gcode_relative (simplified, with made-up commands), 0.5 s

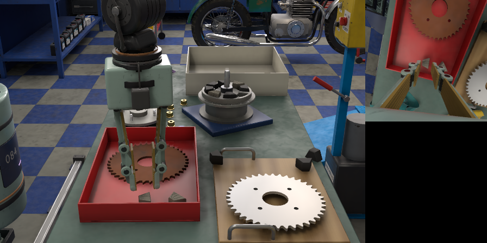R 522 -258 79, 1 0 -100, 98 17 1, 34. Camera 635 -1069 561, -4 91 -41, 100 4 -1

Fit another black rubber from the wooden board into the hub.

G91 G1 X87.6 Y36.1 Z20.2 A-0.3 B0.1 C20.7 S37.6
